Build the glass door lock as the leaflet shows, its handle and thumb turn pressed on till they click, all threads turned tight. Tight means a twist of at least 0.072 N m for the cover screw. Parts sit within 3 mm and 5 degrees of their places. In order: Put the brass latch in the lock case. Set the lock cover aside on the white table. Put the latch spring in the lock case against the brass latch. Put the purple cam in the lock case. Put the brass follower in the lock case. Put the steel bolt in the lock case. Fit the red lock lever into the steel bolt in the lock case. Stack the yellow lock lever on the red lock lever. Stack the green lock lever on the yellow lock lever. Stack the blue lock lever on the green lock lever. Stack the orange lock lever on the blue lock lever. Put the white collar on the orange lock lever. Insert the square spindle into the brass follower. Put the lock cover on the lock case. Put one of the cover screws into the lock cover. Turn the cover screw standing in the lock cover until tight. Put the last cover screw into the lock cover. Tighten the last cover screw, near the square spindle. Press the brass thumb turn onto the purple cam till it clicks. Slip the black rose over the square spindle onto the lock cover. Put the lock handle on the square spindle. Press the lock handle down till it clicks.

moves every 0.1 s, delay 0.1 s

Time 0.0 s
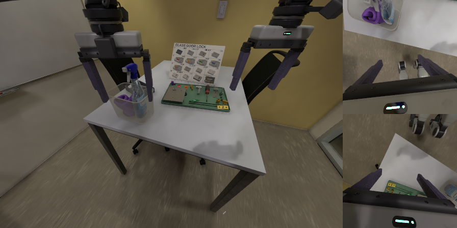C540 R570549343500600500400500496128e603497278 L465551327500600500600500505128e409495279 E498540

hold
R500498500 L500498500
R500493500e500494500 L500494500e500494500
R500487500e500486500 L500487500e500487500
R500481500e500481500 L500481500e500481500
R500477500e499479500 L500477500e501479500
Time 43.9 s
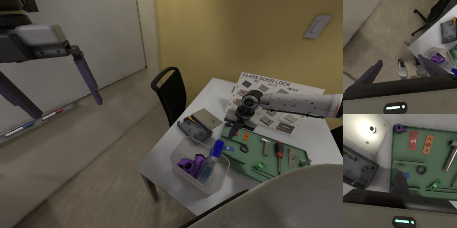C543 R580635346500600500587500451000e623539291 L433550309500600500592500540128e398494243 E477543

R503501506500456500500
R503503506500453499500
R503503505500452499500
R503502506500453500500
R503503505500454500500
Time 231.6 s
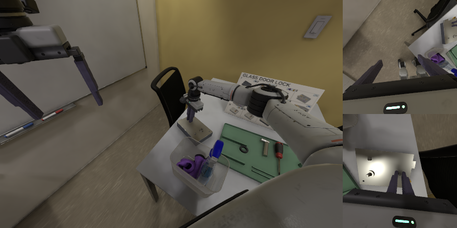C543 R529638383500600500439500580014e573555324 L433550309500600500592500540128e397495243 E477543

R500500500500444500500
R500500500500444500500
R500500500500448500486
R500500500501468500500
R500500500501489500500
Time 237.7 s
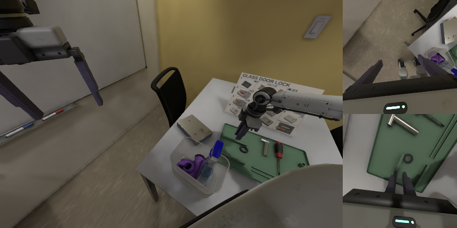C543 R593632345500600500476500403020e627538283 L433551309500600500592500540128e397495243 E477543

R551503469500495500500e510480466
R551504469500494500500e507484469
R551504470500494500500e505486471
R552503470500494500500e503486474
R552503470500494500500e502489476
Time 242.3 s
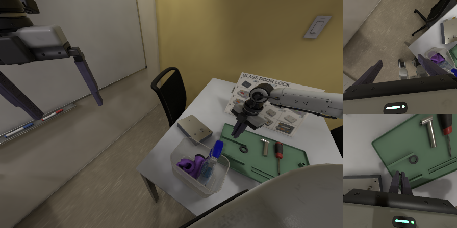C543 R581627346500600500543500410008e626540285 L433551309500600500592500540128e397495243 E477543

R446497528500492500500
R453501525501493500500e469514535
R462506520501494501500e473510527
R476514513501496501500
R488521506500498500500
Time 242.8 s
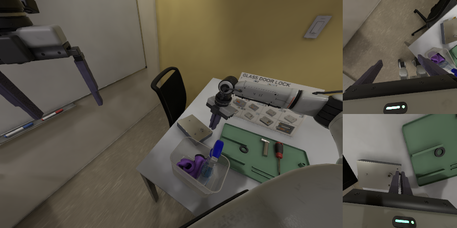C543 R556627359500600500555500416008e610549305 L433550309500600500592500540128e398494243 E477543

R496520502500499500500
R499514500
R501507499
hold
hold
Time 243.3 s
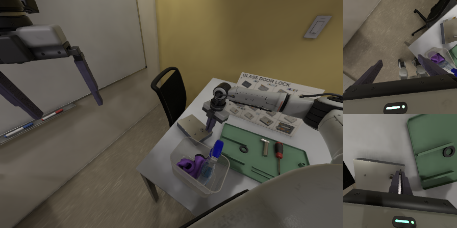C543 R554635360500600500556500417008e606553308 L433550309500600500592500540128e397494243 E477543

R501500501
R502501502
R504501503
R505501503
R505502503
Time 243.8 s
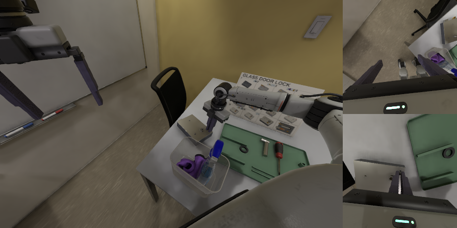C543 R555635360500600500556500417008e607553308 L433550309500600500592500540128e397494243 E477543

R504503502
R503504502
R503506501501500499500
R502508500
R500500500499500500500
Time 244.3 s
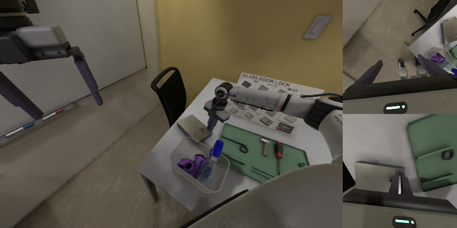C543 R557635362500600501556501417008e607553308 L433550309500600500592500540128e397495244 E477543

hold
R499500500500500500500
R500500499
hold
hold
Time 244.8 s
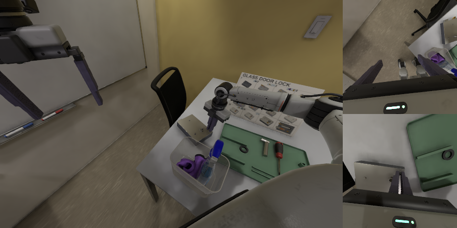C543 R556635361500600500556500417007e607553307 L433550309500600500592500540128e397495243 E477543

R501501500
hold
hold
R500501499
hold
hold
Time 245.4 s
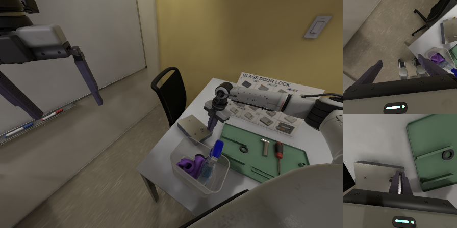C543 R557635361500600500556500417007e607553307 L433550309500600500592500540128e397494243 E477543

R501501499
R502501499
hold
R501501501
R500501502
hold
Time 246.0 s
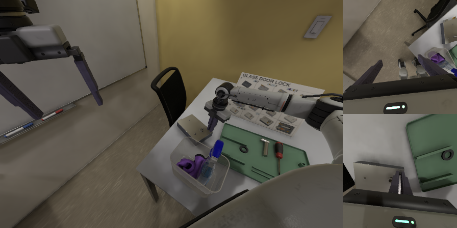C543 R557635361500600500556500417007e607553307 L433550309500600500592500540128e397494243 E477543

R498501501
hold
R498500499
R498500498
hold
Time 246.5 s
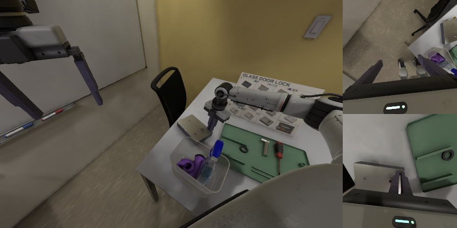C543 R557635361500600500556500417007e607553307 L433550309500600500592500540128e397494243 E477543

R500500498
hold
R501500499
hold
R501500501
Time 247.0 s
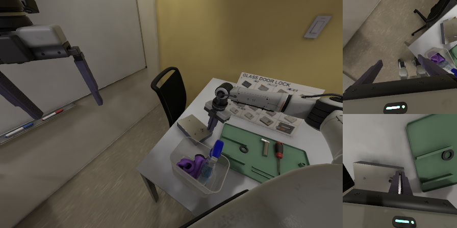C543 R557635361500600500556500417008e607553307 L433550309500600500592500540128e397494243 E477543

R500500502
hold
R499499500
hold
R500500499
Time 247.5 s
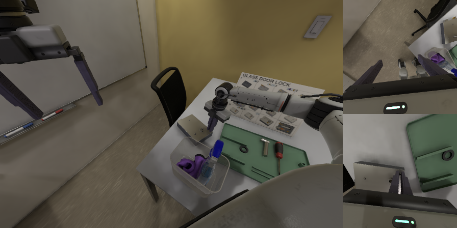C543 R557635361500600500556500417008e607553307 L433550309500600500592500540128e397494243 E477543

hold
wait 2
R500501500
R500502500
R500504500
R500504500
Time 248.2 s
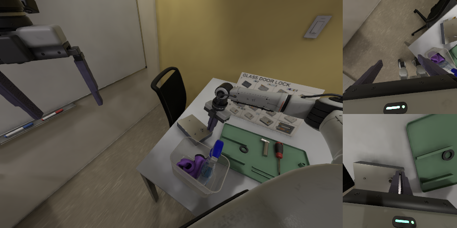C543 R557636361500600500556500417008e607553307 L433550309500600500592500540128e397494243 E477543

R499503500
R500502500
hold
hold
R500501500500519500500
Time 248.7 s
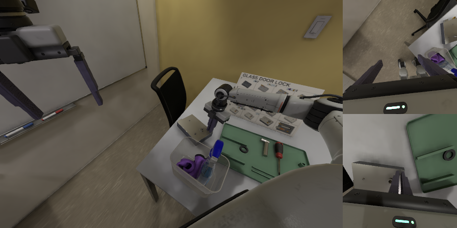C543 R557637361500600500556500417007e607554307 L433550309500600500592500540128e397494243 E477543

R500501500500537500500
R500500500500544500500
R500500500500545500500
R500500500500545500500
R500500500500541500500
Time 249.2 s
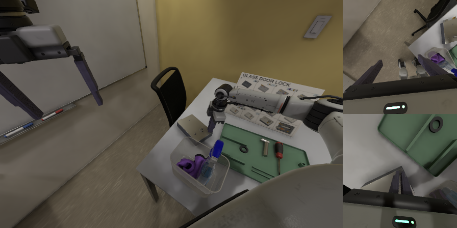C543 R557637361500600500490500400007e607554307 L433550309500600500592500540128e397494243 E477543

R500500501500526500500
hold
hold
R500500501
R500500501500500500510
R500500501500500500506
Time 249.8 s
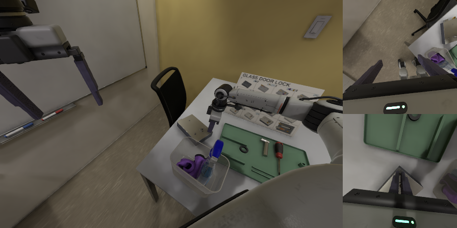C543 R557637361500600500460500408007e607555307 L433550309500600500592500540128e397494243 E477543

hold
hold
R500500500500496500500
R500500500500477500500
R500500500500456500500
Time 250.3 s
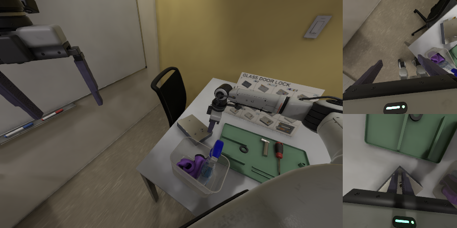C543 R557637361500600500466500406013e607555307 L433550309500600500592500540128e397494243 E477543

R500500500500447500500e500496501
R500500500500445500500
R500500500500445500500
R500500499500445500500
R500500500500445501500
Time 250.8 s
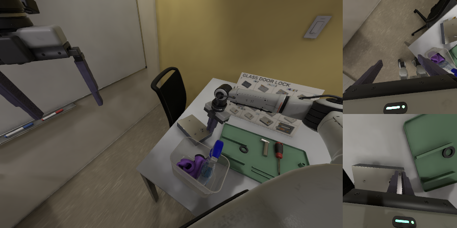C543 R557637361500600500560499420013e607554307 L433551309500600500592500540128e397495243 E477543

R500500500500445501500
R500500500500446500500
R500500500501445500500
R500500500501445500500e501494501
R500500500500445500500
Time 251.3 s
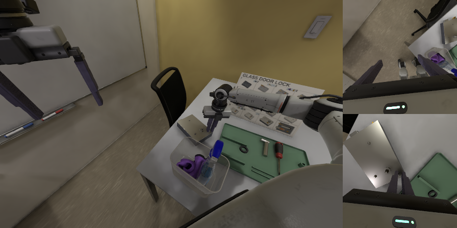C543 R557637361500600500599500510013e607554307 L433551309500600500592500540128e397495243 E477543

R500499500500445500500
R500500500500445500500
R500500500500446500500
R500500500500446500500
R500500500500445500500
